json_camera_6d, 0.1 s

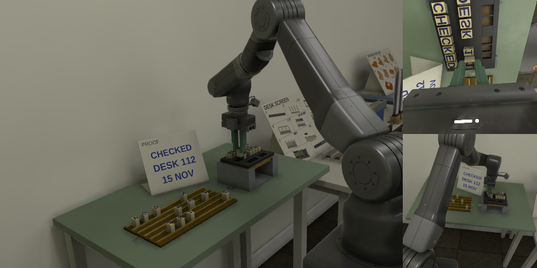R 129 49 1416, 6 95 30, 74 16 -66, 19. Base. Camera 609, -6 -95 -30
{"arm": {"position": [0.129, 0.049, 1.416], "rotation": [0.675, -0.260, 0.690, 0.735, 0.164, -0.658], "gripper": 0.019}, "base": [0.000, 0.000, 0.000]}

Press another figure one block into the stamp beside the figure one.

{"arm": {"position": [0.129, 0.050, 1.417], "rotation": [0.673, -0.260, 0.692, 0.737, 0.164, -0.656], "gripper": 0.000}, "base": [0.000, 0.000, 0.000]}
